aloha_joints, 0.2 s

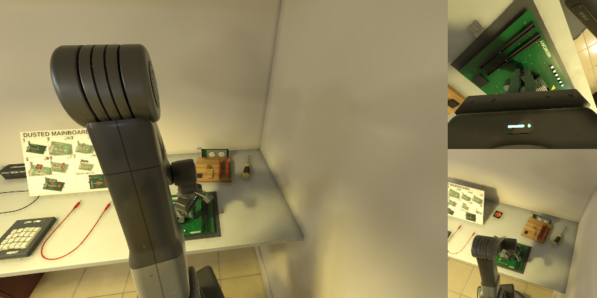R joints 13 24 119 0 36 -51, 342 -135 43, 0 0 -100, -62 79 0, 7. Torso joints 432. Base. Camera -92 -43 651, 72 -39 -57, -48 -88 0
[0.231, 0.420, 2.083, -0.008, 0.635, -0.891, 0.07, 0.432, 0.000, 0.000, 0.000]

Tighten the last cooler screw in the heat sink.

[0.227, 0.420, 2.086, -0.007, 0.635, -0.534, 0.00, 0.432, 0.000, 0.000, 0.000]
